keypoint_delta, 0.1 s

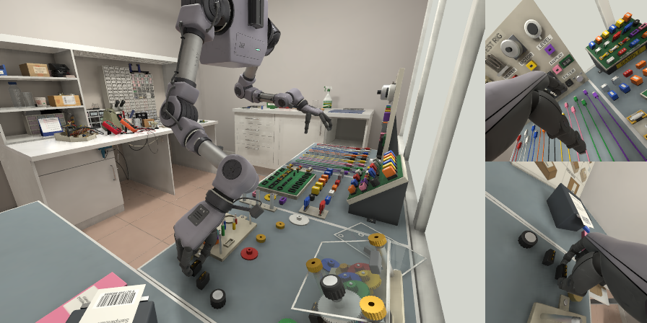R -110 366 388, -18 98 11, -69 -5 -73, 11, tips 13 29 124, 22 65 125, 5 44 67, -11 40 59, -27 38 54. L 381 201 1116, 20 97 -13, -81 24 53, 96, tips 15 12 123, 26 -105 124, 5 -106 125, -16 -106 122, -40 -102 103. Base. Camera 391, 0 31 95, 100 1 0

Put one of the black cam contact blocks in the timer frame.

R500492500493500492507500508t505518495i499481493m500500498r500501498l500501498 B500500500
